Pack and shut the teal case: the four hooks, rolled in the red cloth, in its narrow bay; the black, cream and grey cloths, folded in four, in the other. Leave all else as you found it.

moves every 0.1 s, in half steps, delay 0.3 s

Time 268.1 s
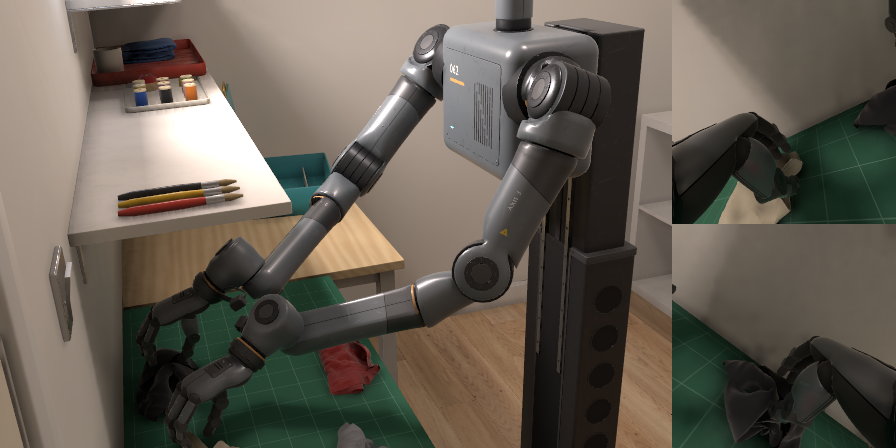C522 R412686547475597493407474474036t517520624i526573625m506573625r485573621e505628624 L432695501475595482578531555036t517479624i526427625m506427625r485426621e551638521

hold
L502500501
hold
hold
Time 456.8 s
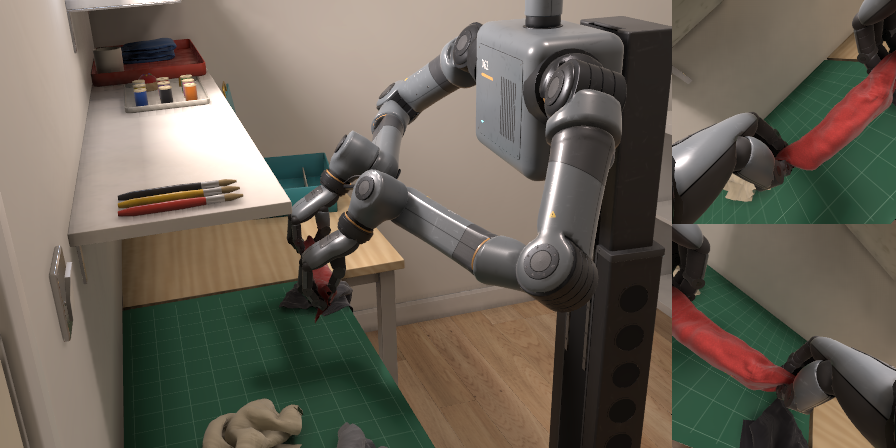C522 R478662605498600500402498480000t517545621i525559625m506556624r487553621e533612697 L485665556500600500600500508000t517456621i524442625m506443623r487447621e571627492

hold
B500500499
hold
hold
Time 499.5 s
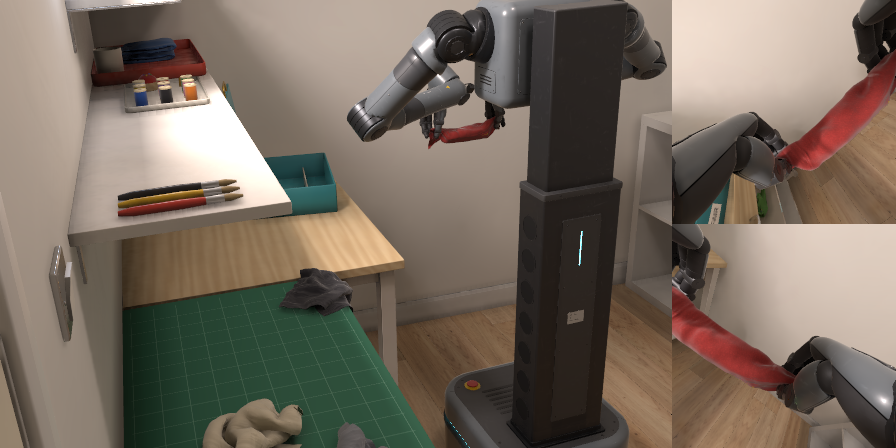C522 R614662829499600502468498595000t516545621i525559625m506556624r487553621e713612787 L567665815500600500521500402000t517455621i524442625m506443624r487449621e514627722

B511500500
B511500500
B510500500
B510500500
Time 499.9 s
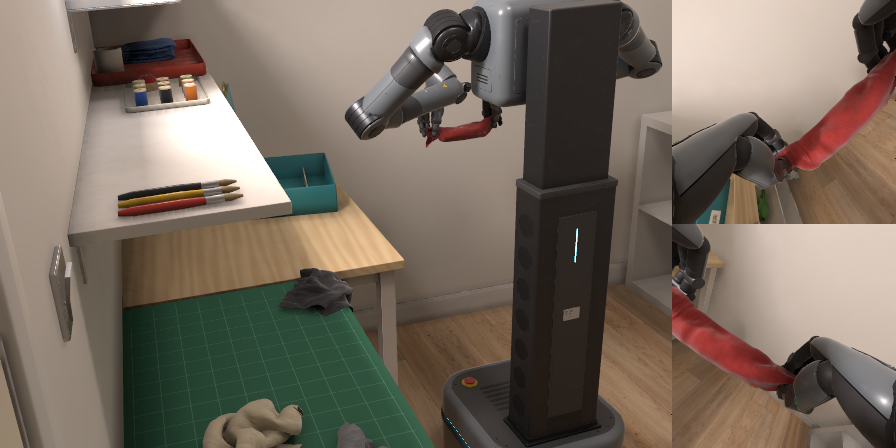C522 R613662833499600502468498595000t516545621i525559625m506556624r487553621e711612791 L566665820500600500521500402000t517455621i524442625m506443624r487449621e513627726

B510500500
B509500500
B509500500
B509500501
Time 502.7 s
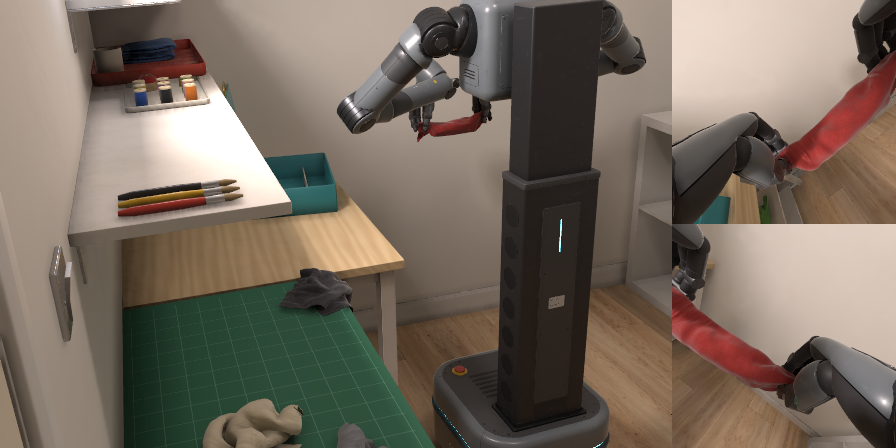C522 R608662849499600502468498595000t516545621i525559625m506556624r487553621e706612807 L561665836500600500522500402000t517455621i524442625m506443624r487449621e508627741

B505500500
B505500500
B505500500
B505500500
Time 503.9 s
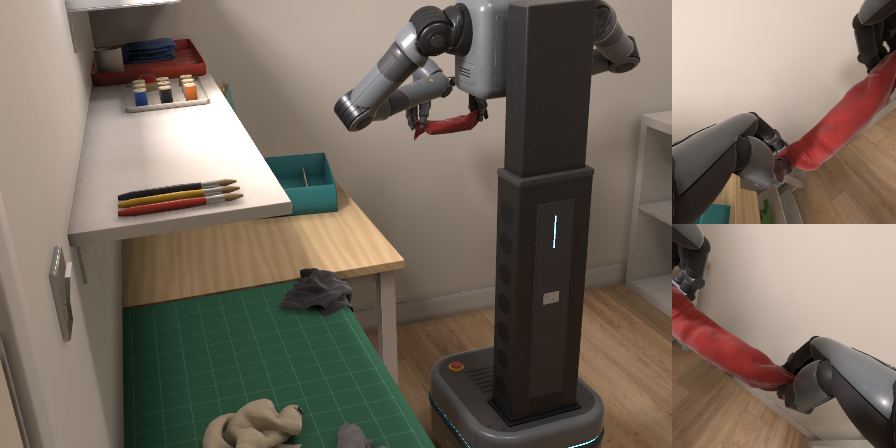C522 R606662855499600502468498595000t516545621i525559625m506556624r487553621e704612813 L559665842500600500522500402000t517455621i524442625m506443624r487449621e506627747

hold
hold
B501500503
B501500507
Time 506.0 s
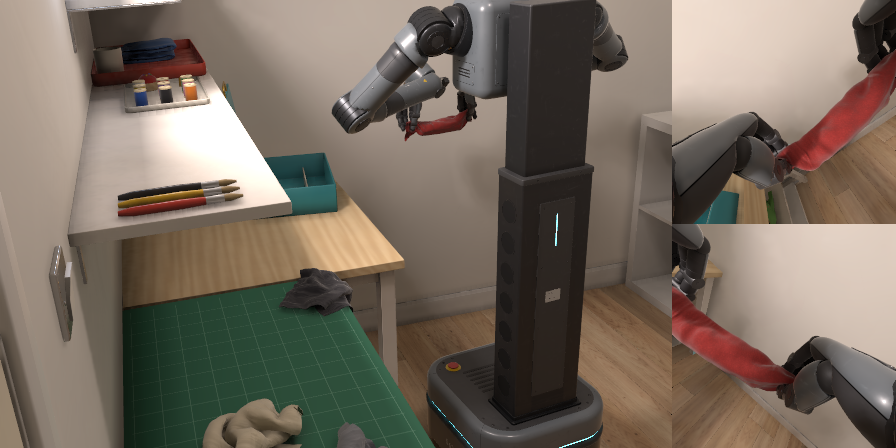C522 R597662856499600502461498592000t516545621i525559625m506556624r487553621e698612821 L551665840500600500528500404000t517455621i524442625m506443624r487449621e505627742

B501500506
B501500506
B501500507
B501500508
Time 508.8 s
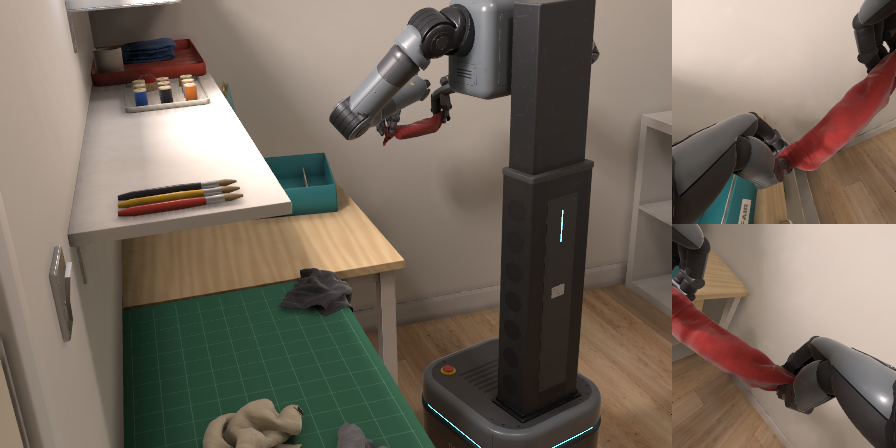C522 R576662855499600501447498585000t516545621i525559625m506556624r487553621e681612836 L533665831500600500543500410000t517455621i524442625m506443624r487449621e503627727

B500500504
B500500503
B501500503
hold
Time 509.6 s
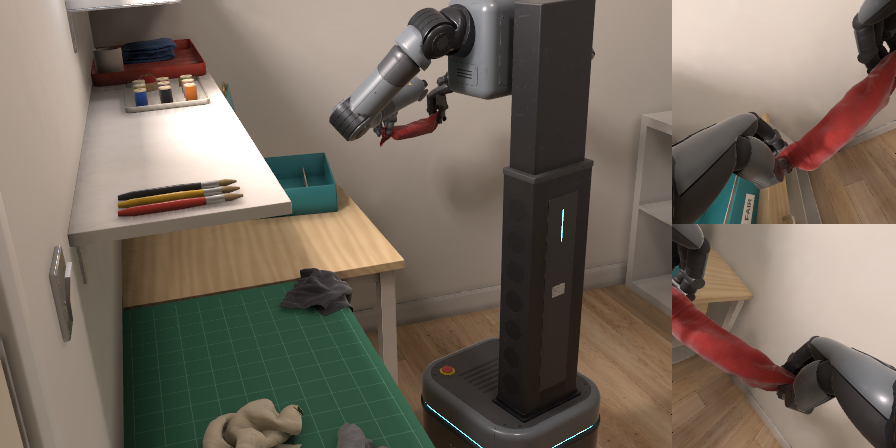C522 R573662854499600501445498583000t516545621i525559625m506556624r487553621e679612838 L531665829500600500545500411000t517455621i524442625m506443624r487449621e503627725

B501500506
B501500511
B502500514
B502500515
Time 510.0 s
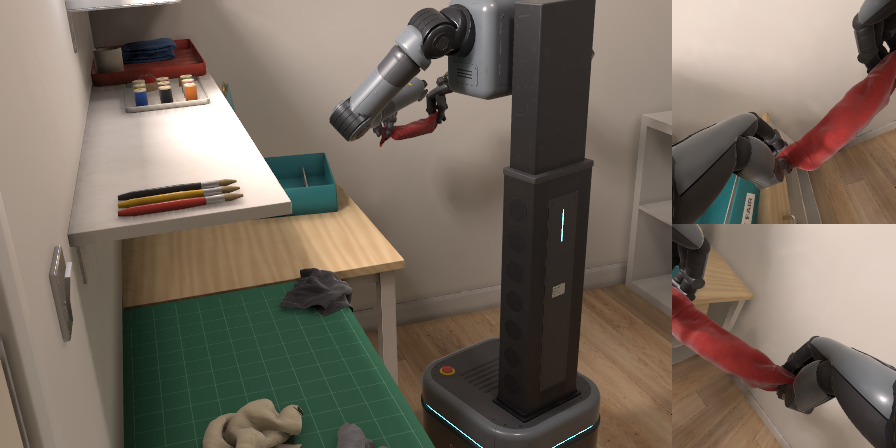C522 R572662854499600502445498583000t516545621i525559625m506556624r487553621e678612838 L530665829500600500546500411000t517455621i524442625m506443624r487449621e503627725

B502500513
B501500510
hold
B500500501
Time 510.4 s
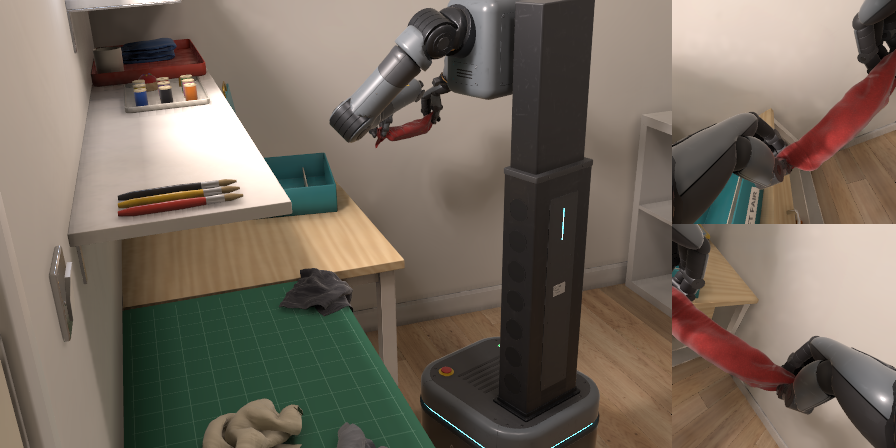C522 R567662853499600501441498581000t516545621i525559625m506556624r487553621e674612841 L526665826500600500549500413000t517455621i524442625m506443624r487449621e503627721

hold
B500500500
B500500501
B501500503
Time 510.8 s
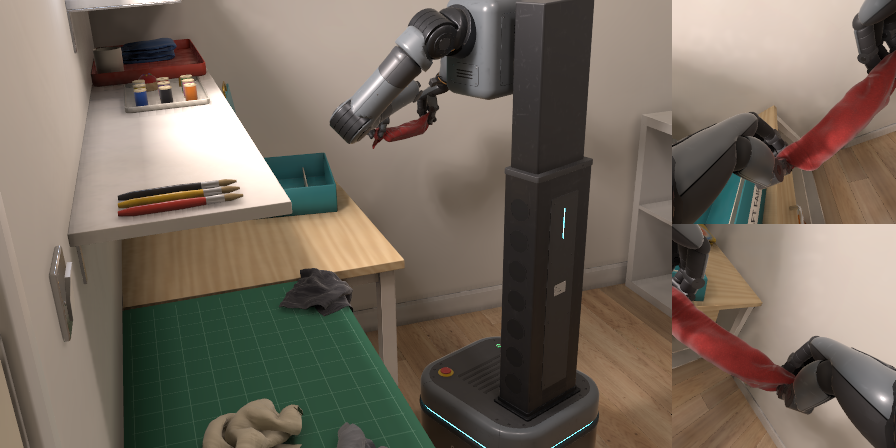C522 R565662852499600501440498580000t516545621i525559625m506556624r487553621e672612843 L524665825500600500551500414000t517455621i524442625m506443624r487449621e504627719

B501500504
B500500504
B500500504
B501500505
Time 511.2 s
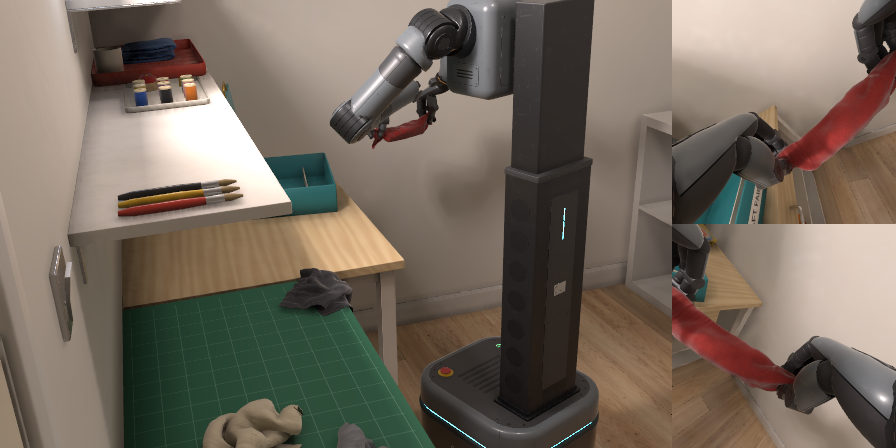C522 R564662852499600501439498580000t516545621i525559625m506556624r487553621e671612843 L524665825500600500551500414000t517455621i524442625m506443624r487449621e504627719

B501500506
B501500506
B501500506
B501500506
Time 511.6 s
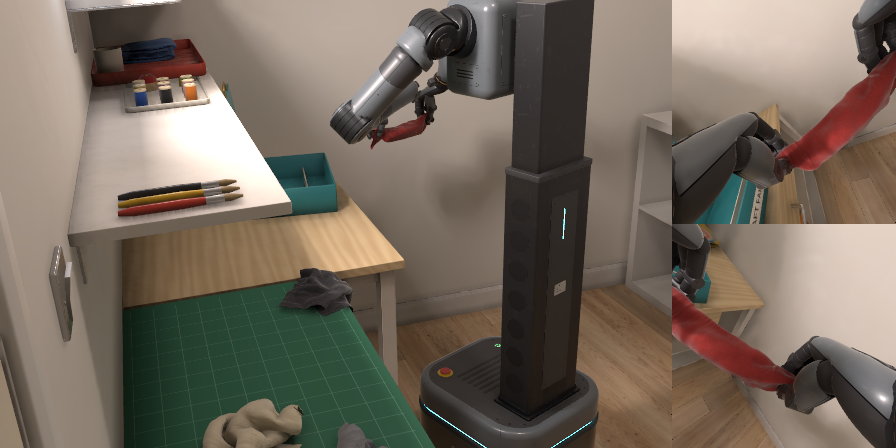C522 R563662852499600501438498579000t516545621i525559625m506556624r487553621e670612844 L523665824500600500552500415000t517455621i524442625m506443624r487449621e504627718

B501500507
B501500508
B501500508
B501500508
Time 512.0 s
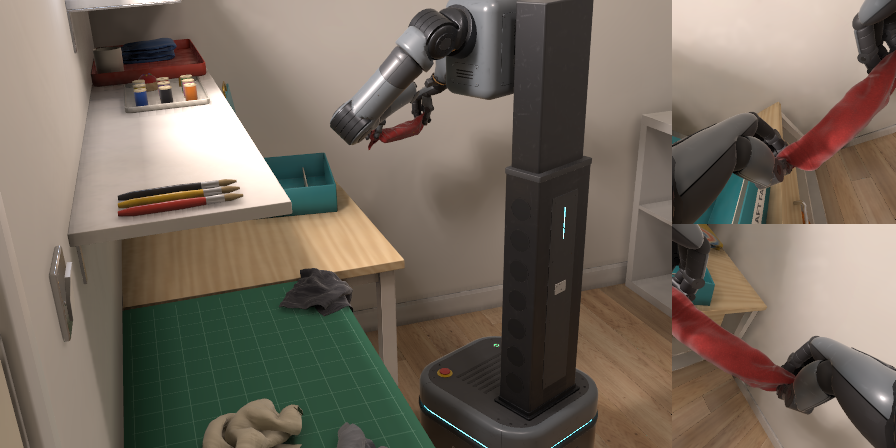C522 R560662851499600501437498578000t516545621i525559625m506556624r487553621e668612846 L521665822500600500554500416000t517455621i524442625m506443624r487449621e504627716

B501500508
B501500508
B501500508
B501500509
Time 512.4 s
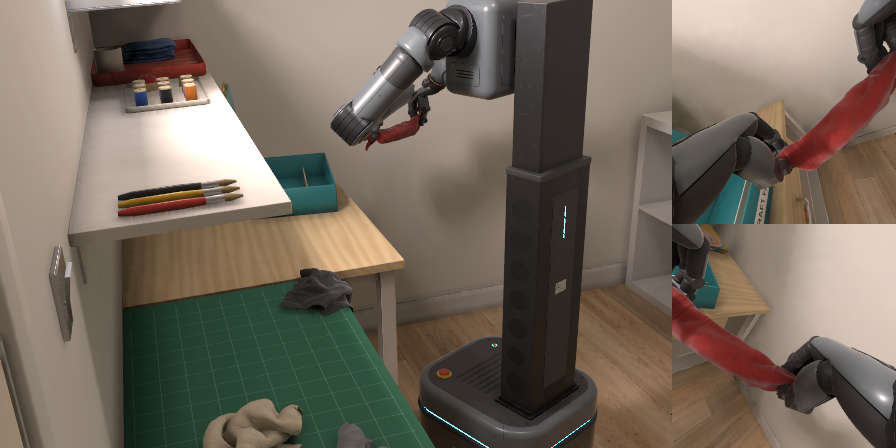C522 R557662850499600501435498576000t516545621i525559625m506556624r487553621e665612847 L518665820500600500556500417000t517455621i524442625m506443624r487449621e504627714

B501500509
B501500509
B501500508
B501500509
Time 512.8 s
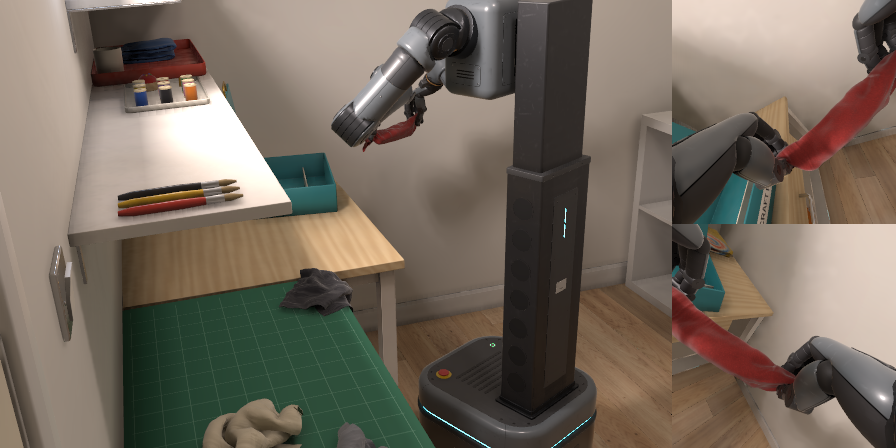C522 R554662849499600501433498574000t516545621i525559625m506556624r487553621e662612849 L516665818500600500558500419000t517455621i524442625m506443624r487449621e504627712

B501500509
B502500509
B502500508
B501500508
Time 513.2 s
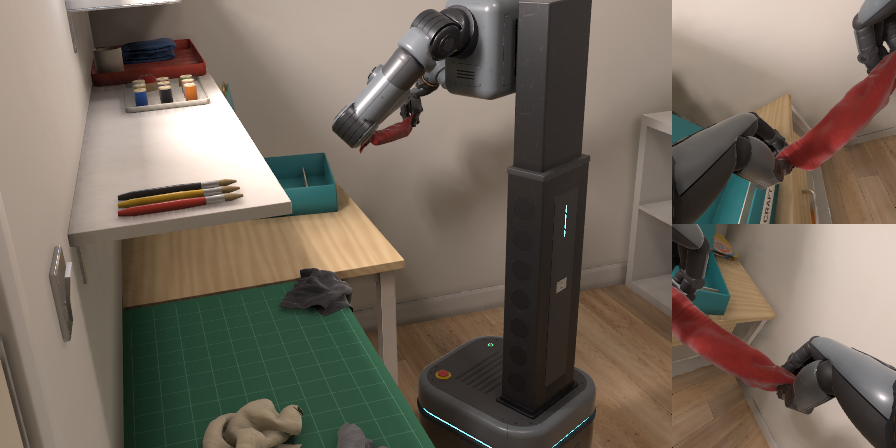C522 R551662848499600501431498572000t516545621i525559625m506556624r487553621e658612851 L514665816500600500560500420000t517455621i524442625m506443624r487449621e505627709

B501500508
B501500508
B501500508
B501500507
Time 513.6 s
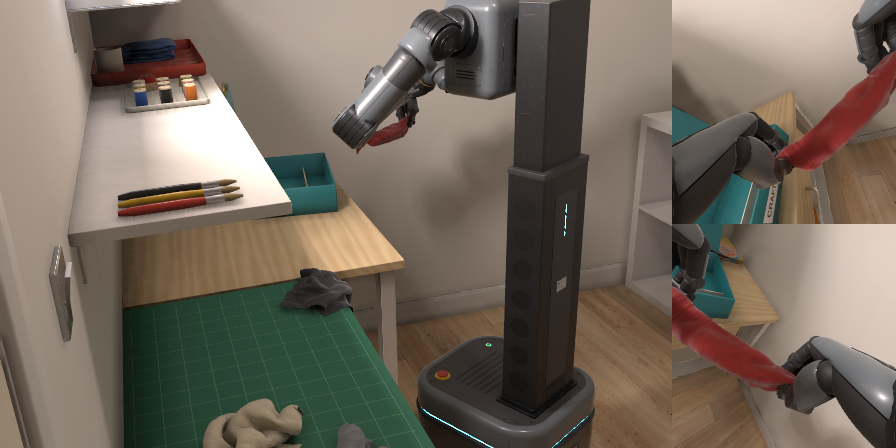C522 R548662847499600501429498571000t516545621i525559625m506556624r487553621e655612852 L511665814500600500562500422000t517455621i524442625m506443624r487449621e505627707

B501500507
B501500506
B501500506
B500500506
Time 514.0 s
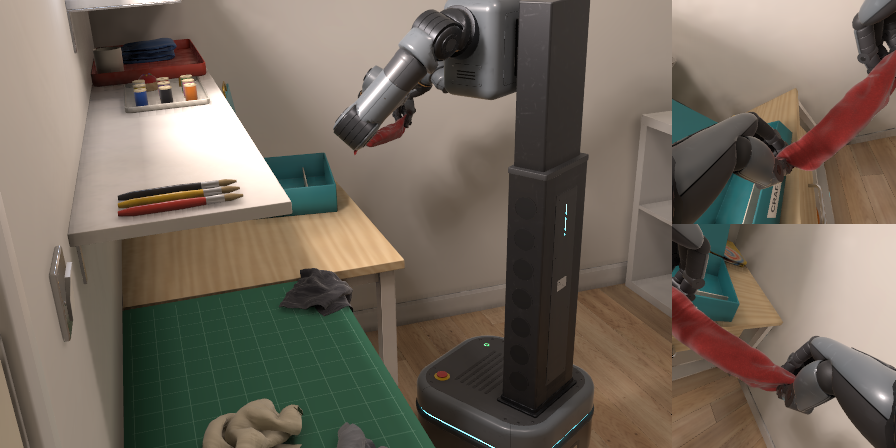C522 R545662846499600501428498569000t516545621i525559625m506556624r487553621e652612854 L509665812500600500564500423000t517455621i524442625m506443624r487449621e506627705

B500500505
B501500505
B501500504
B500500503
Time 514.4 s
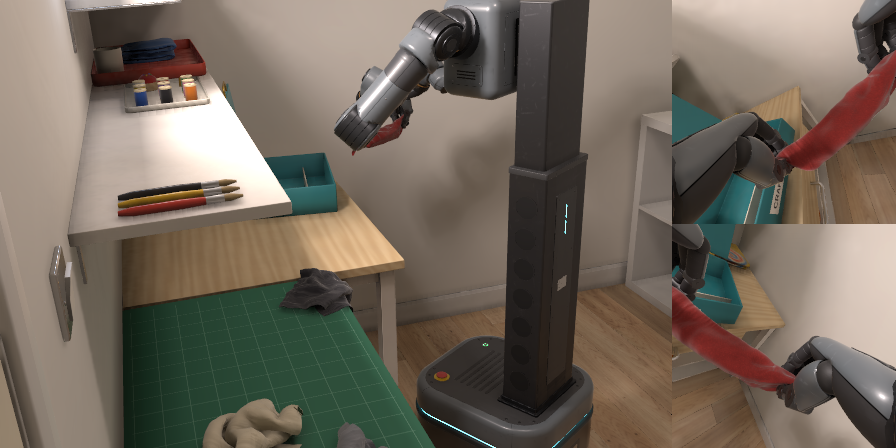C522 R543662845499600501426498568000t516545621i525559625m506556624r487553621e650612855 L508665810500600500565500424000t517455621i524442625m506443624r487449621e506627703

B500500503
hold
B501500502
hold
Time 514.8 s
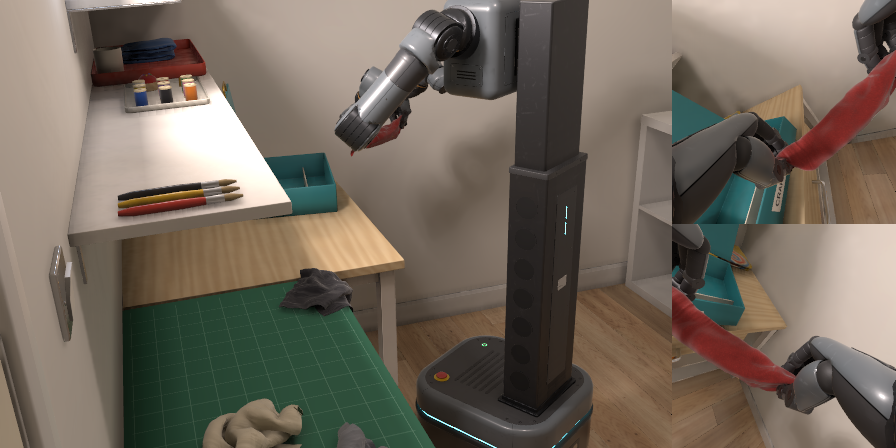C522 R541662844499600501426498567000t516545621i525559625m506556624r487553621e648612855 L507665809500600500566500425000t517455621i524442625m506443624r487449621e507627702

hold
B500500501
B500500505
B501500509
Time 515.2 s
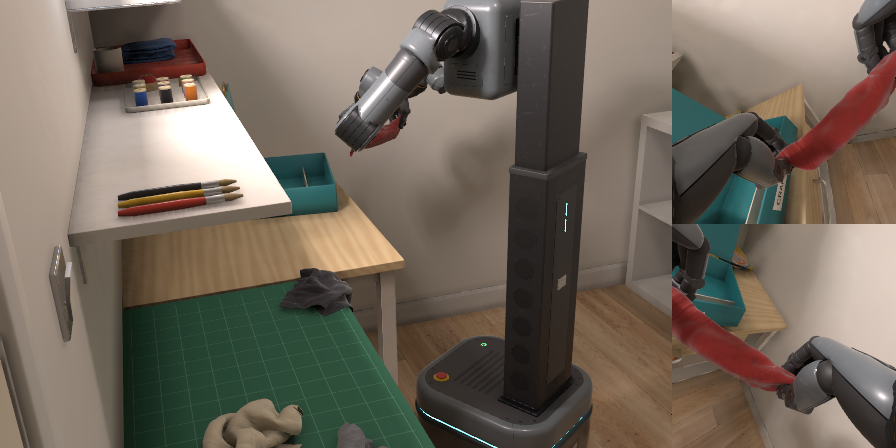C522 R541662844499600501425498566000t516545621i525559625m506556624r487553621e647612856 L506665809500600500567500426000t517455621i524442625m506443624r487449621e507627701

B502500513
B502500515
B502500514
B501500511
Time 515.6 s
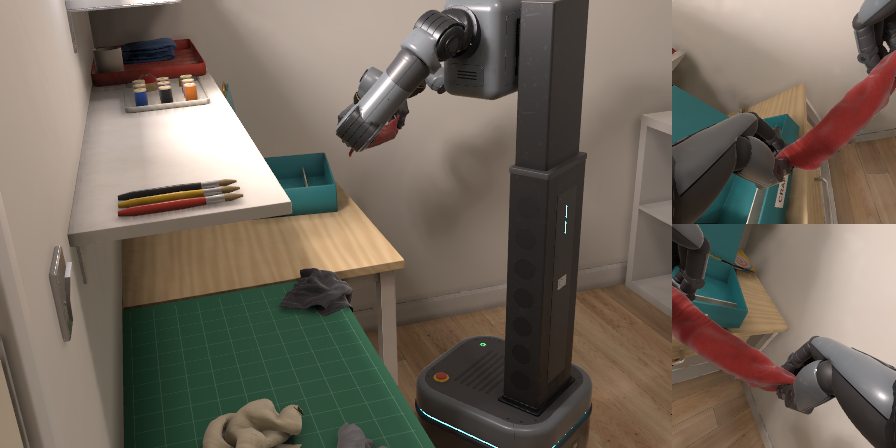C522 R539662843499600501424498565000t516545621i525559625m506556624r487553621e645612856 L505665807500600500568500427000t517455621i524442625m506443624r487449621e507627700

B501500507
hold
B500500501
hold
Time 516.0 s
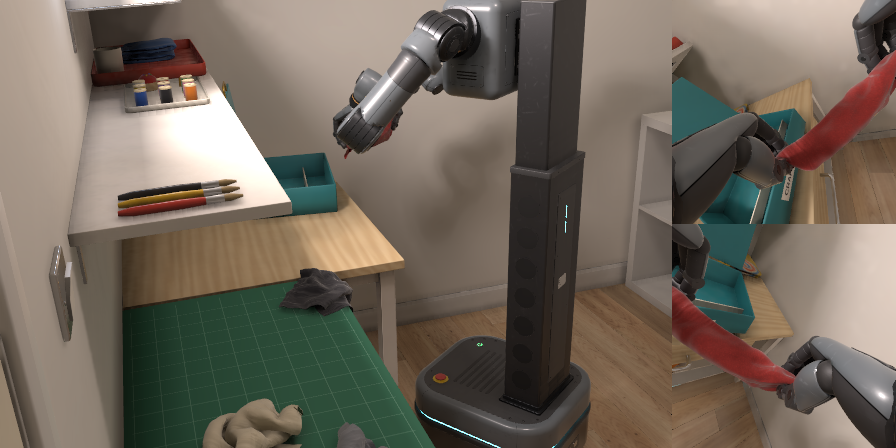C522 R534662841499600501422498562000t516545621i525559625m506556624r487553621e640612858 L502665804500600500571500429000t517455621i524442625m506443624r487449621e508627696

B500500501
B500500502
B501500503
B501500503
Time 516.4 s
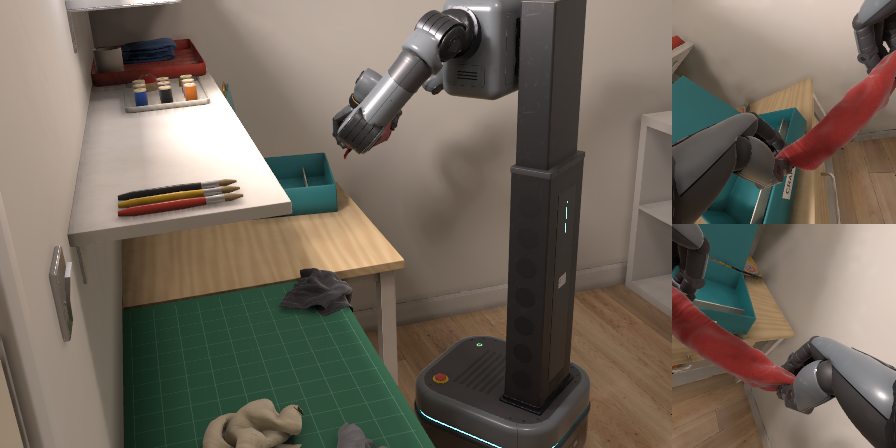C522 R534662840499600501421498562000t516545621i525559625m506556624r487553621e639612859 L501665803500600500571500430000t517455621i524442625m506443624r487449621e509627696

B500500504
B500500505
B501500505
B501500505
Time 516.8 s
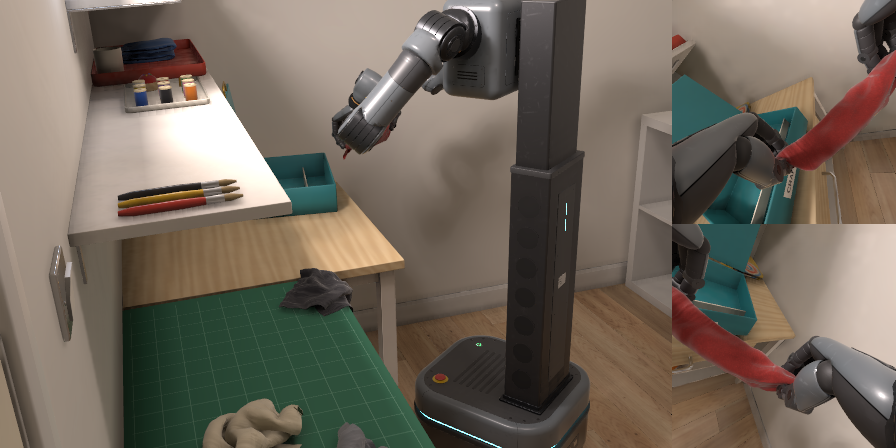C522 R533662840499600501421498561000t516545621i525559625m506556624r487553621e638612859 L501665803500600500572500430000t517455621i524442625m506443624r487449621e509627695

B501500506
B501500507
B501500507
B501500507
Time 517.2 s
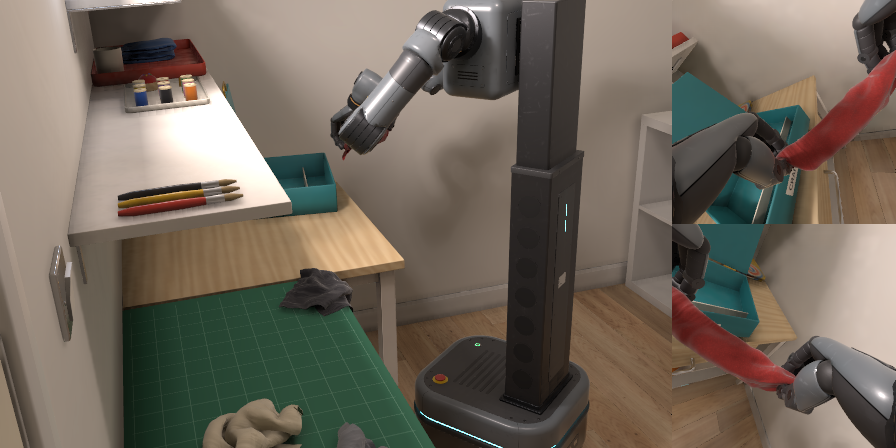C522 R531662839499600501420498560000t516545621i525559625m506556624r487553621e636612859 L500665801500600500573500431000t517455621i524442625m506443624r487449621e509627694

B501500507
B501500508
B501500508
B501500508
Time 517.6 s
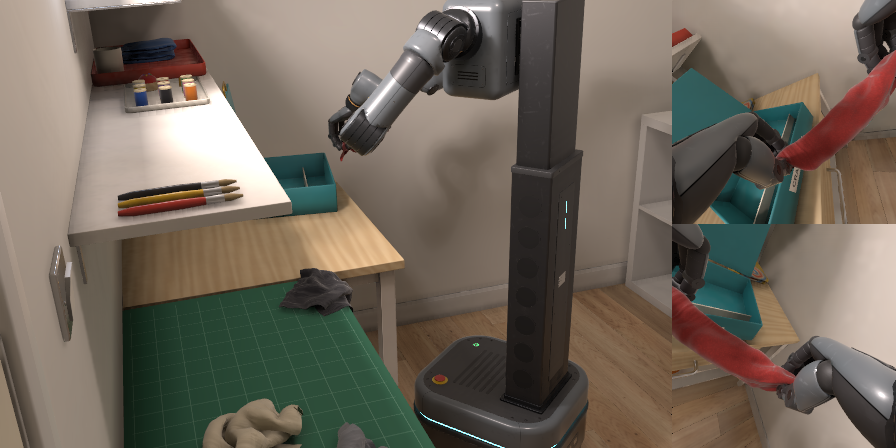C522 R529662837499600501419498558000t516545621i525559625m506556624r487553621e633612860 L498665799500600500574500433000t517455621i524442625m506443624r487449621e510627692

B501500508
B501500509
B501500509
B501500509
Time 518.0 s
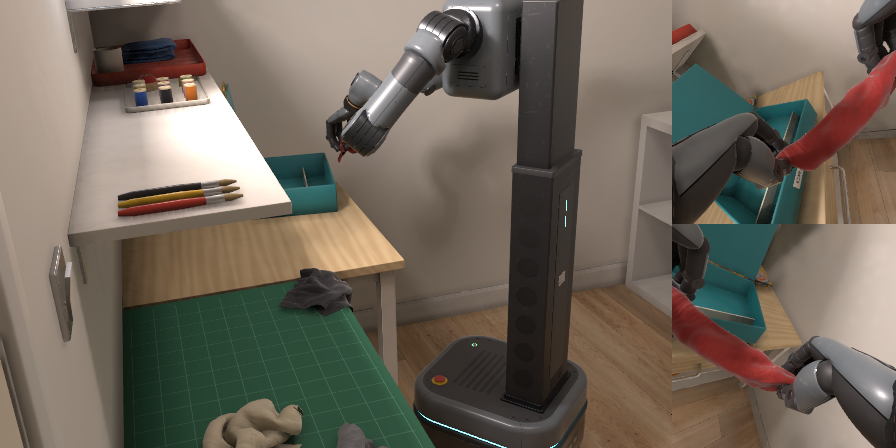C522 R526662836499600501417498556000t516545621i525559625m506556624r487553621e630612861 L496665797500600500576500435000t517455621i524442625m506443624r487449621e511627690

B501500509
B501500509
B501500508
B502500508
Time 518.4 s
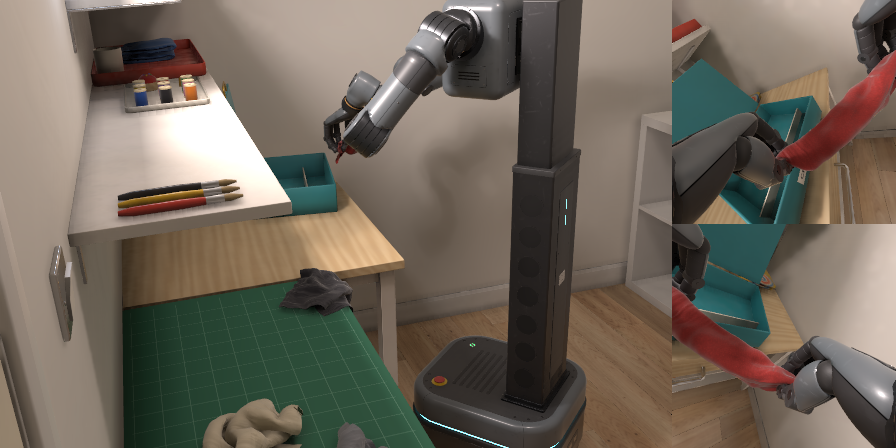C522 R523662834499600501416498554000t516545621i525559625m506556624r487553621e627612862 L495665794500600500578500437000t517455621i524442625m506443624r487449621e512627688

B502500509
B501500509
B501500508
B501500508
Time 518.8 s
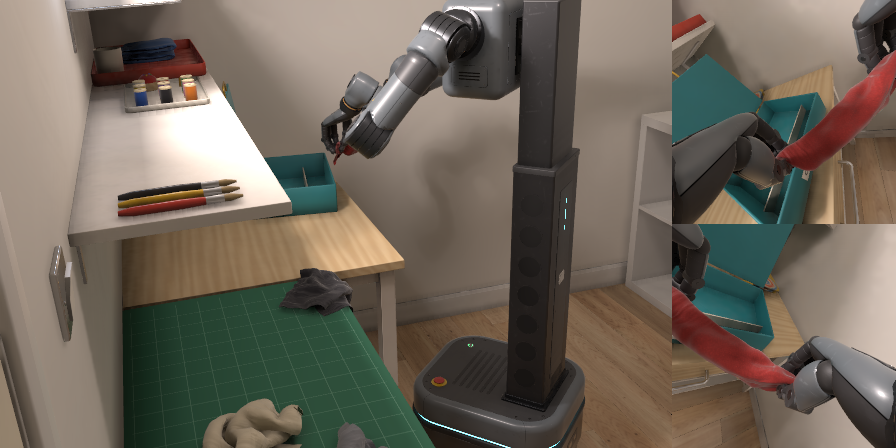C522 R520662832498600501414498552000t516545621i525559625m506556624r487553621e623612863 L493665791500600500579500439000t517455621i524442625m506443624r487449621e513627686

B501500508
B501500507
B501500507
B501500507
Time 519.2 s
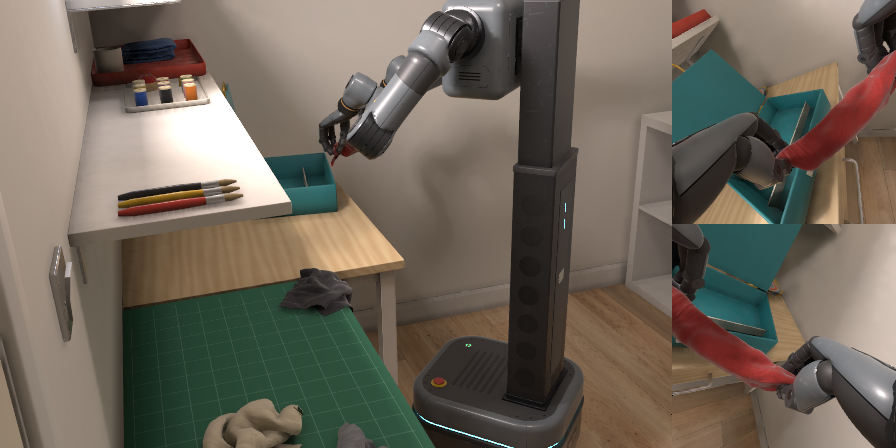C522 R517662830498600501413498549000t516545621i525559625m506556624r487553621e619612863 L491665788500600500581500441000t517455621i524442625m506443624r487449621e514627683

B501500507
B501500505
B500500505
B500500505
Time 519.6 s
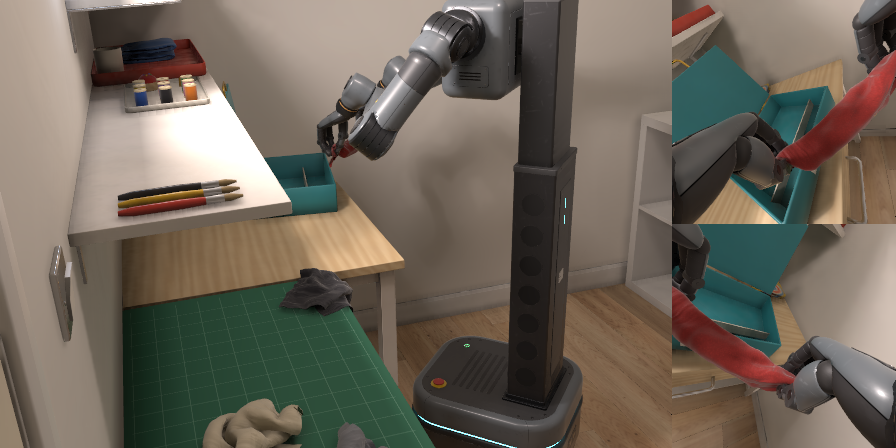C522 R515662828498600501412498547000t516545621i525559625m506556624r487553621e616612864 L490665786500600500582500443000t517455621i524442625m506443624r487449621e515627682

B501500505
B501500504
B500500503
B500500502
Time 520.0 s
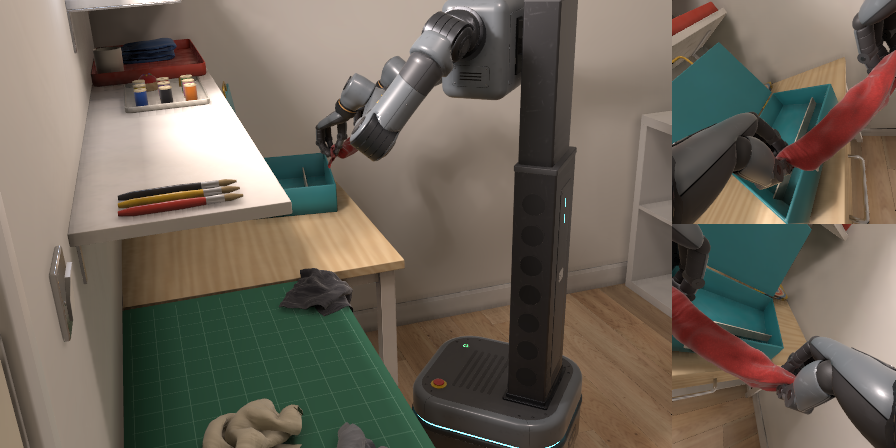C522 R514662827498600501411498546000t516545621i525559625m506556624r487553621e614612864 L489665784500600500583500444000t517455621i524442625m506443624r487449621e516627680

B500500502
hold
B500500501
hold
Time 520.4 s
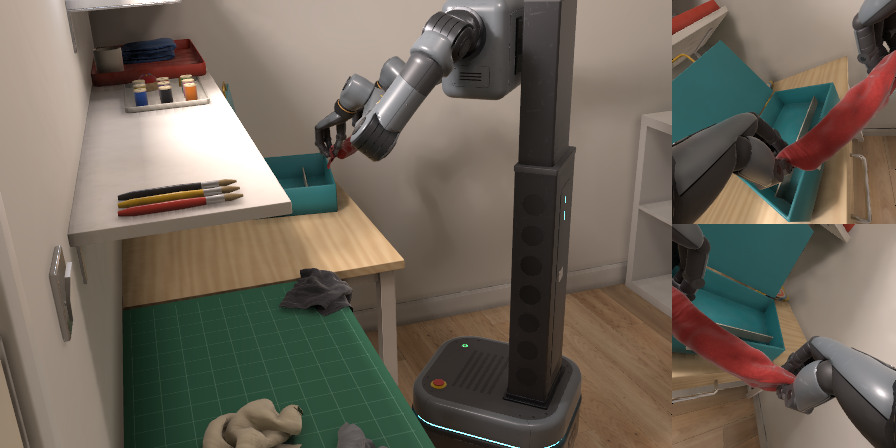C522 R513662826498600501411498545000t516545621i525559625m506556624r487553621e613612864 L488665783500600500583500445000t517455621i524442625m506443624r487449621e516627679

B501500503
B501500506
B502500511
B502500514
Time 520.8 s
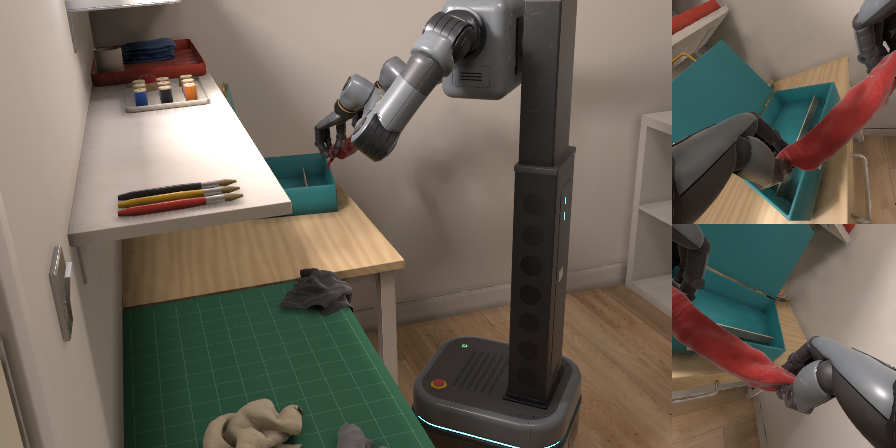C522 R512662826498600501411498545000t516545621i525559625m506556624r487553621e612612864 L488665783500600500584500445000t517455621i524442625m506443624r487449621e516627679

B502500515
B501500513
B501500511
B501500507
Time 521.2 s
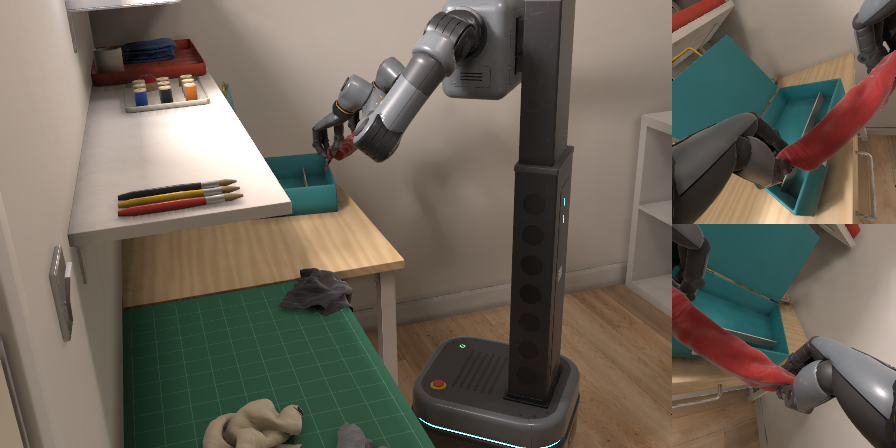C522 R509662823498600501409498542000t516545621i525559625m506556624r487553621e608612865 L486665779500600500585500448000t517455621i524442625m506443624r487449621e517627677

hold
B500500500
B500500500
B500500501
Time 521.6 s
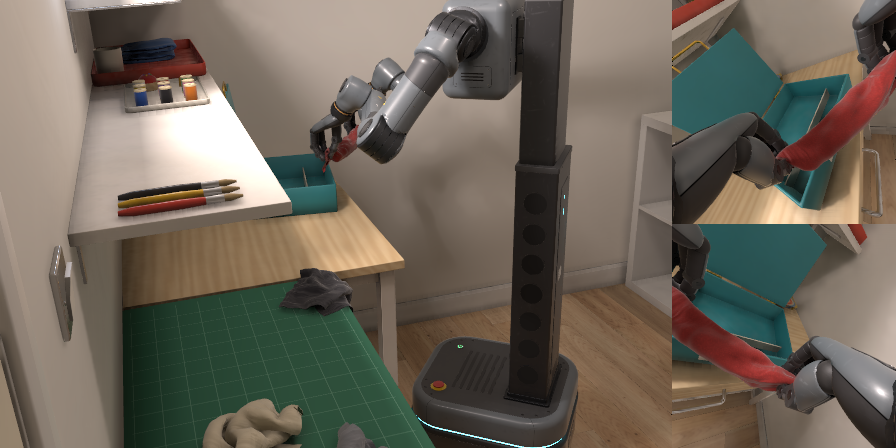C522 R506662820498600501408498539000t516545621i525559625m506556624r487553621e603612865 L485665776500600500587500451000t517455621i524442625m506443624r487449621e519627674

B501500502
B501500503
B500500504
B500500504
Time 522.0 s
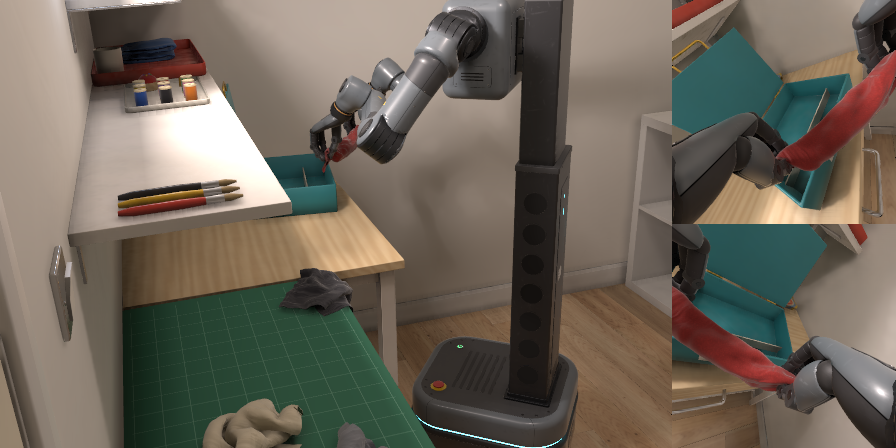C522 R506662820498600501408498539000t516545621i525559625m506556624r487553621e603612865 L485665776500600500587500451000t517455621i524442625m506443624r487449621e519627674

B501500505
B501500505
B501500506
B501500506
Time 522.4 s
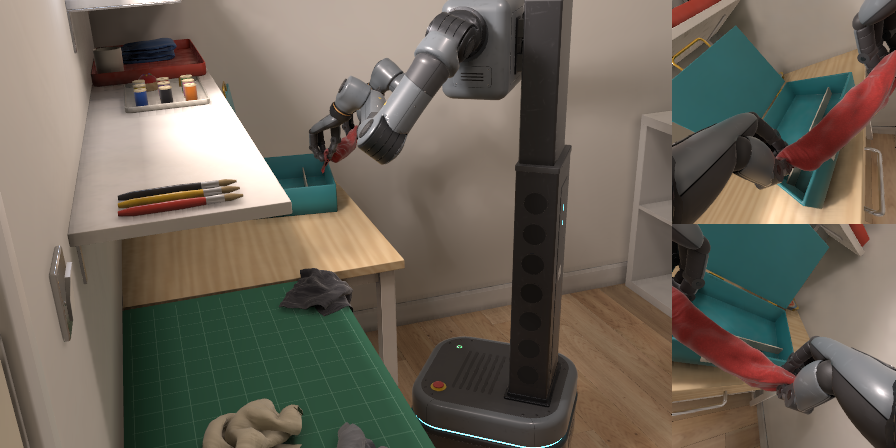C522 R505662819498600501408498538000t516545621i525559625m506556624r487553621e602612865 L484665775500600500588500452000t517455621i524442625m506443624r487449621e520627673

B501500506
B500500506
B500500507
B501500508
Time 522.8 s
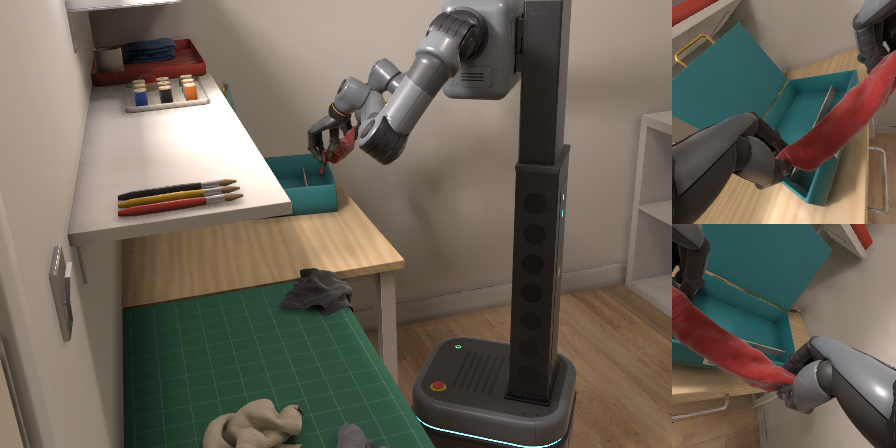C522 R503662818498600501407498536000t516545621i525559625m506556624r487553621e599612865 L483665773500600500588500453000t517455621i524442625m506443624r487449621e521627672

B502500508
B501500508
B501500508
B501500508
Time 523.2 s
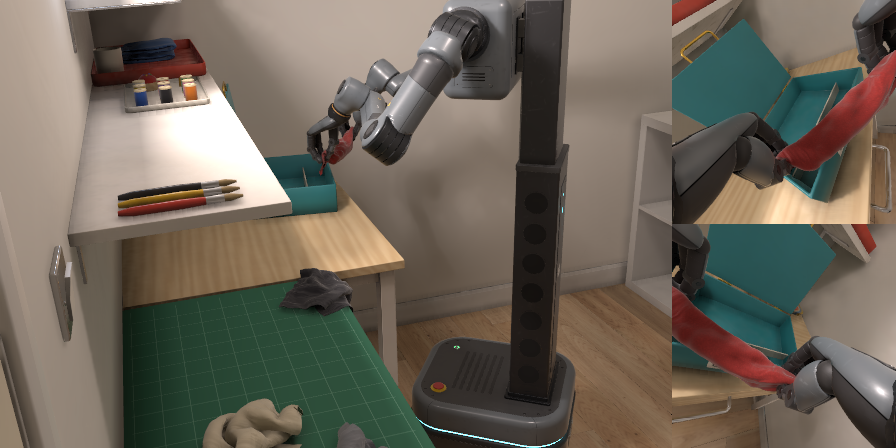C522 R502662815498600501406498534000t516545621i525559625m506556624r487553621e597612865 L482665770500600500589500455000t517455621i524442625m506443624r487449621e522627670

B501500508
B501500509
B501500509
B501500509
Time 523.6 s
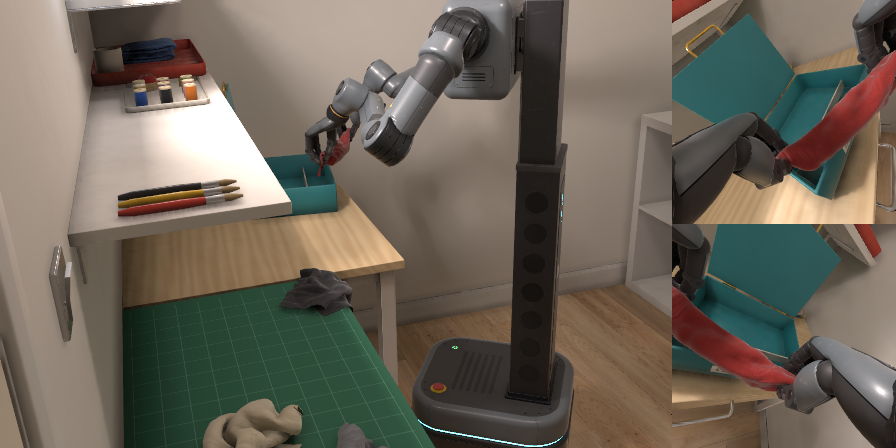C522 R499662813498600501405498532000t516545621i525559625m506556624r487553621e593612865 L481665768500600500590500457000t517455621i524442625m506443624r487449621e523627669

B502500509
B502500509
B501500509
B501500508
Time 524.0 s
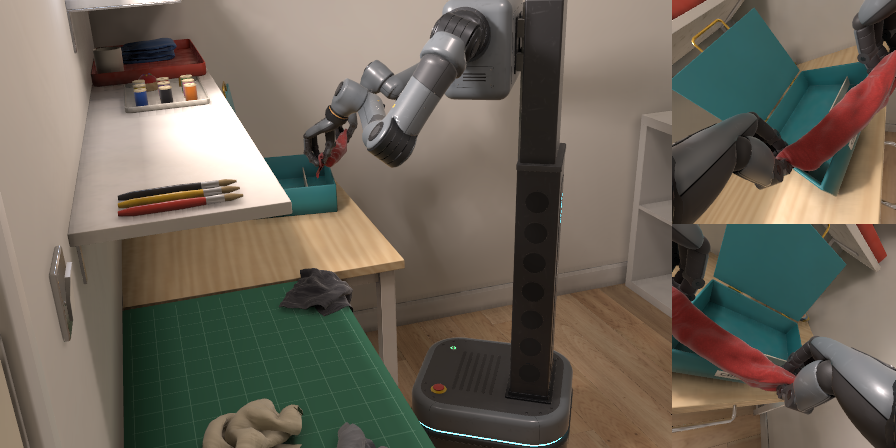C522 R497662810498600501404498529000t516545621i525559625m506556624r487553621e589612865 L480665764500600500592500460000t517455621i524442625m506443624r487449621e525627667

B501500508
B501500508
B501500508
B501500508
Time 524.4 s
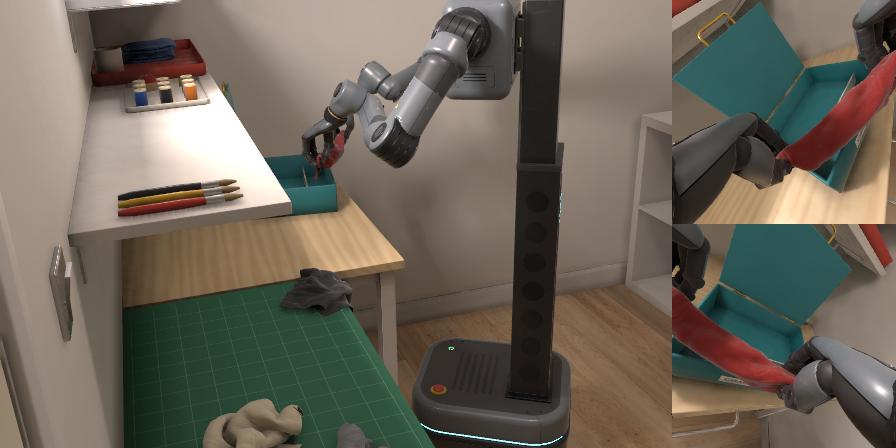C522 R495662808498600500404498527000t516545621i525559625m506556624r487553621e585612865 L479665761500600500593500462000t517455621i524442625m506443624r487449621e527627665

B501500508
B501500507
B501500507
B501500506
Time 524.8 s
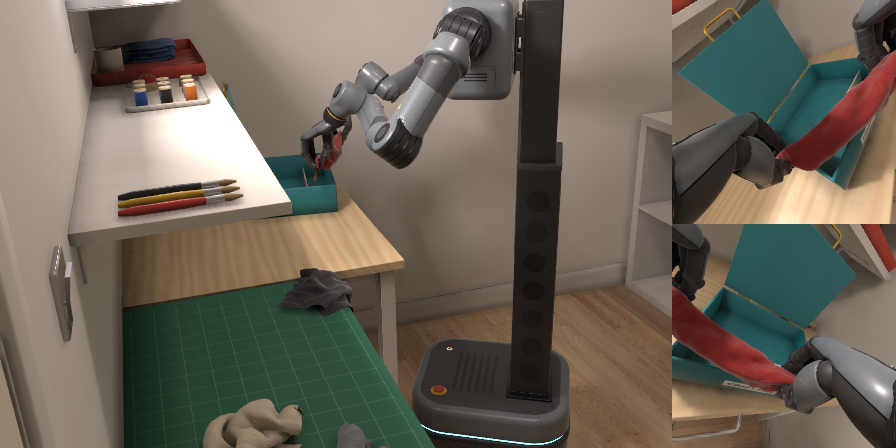C522 R493662805498600500403498524000t516545621i525559625m506556624r487553621e582612865 L478665758500600500594500465000t517455621i524442625m506443624r487449621e528627663

B501500506
B501500505
B500500505
B500500504
